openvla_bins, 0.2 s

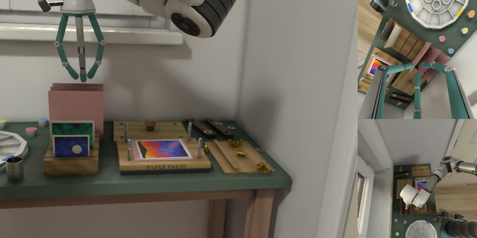R -232 -106 968, -1 93 37, -25 -36 90, 24, tips 0 -18 199, 16 9 199, -15 9 199. Base. Camera 380, 5 -95 -30

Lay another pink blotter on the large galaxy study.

122 135 130 122 133 132 35 128 128 128 128 128 128 128 128 128 128 128 128
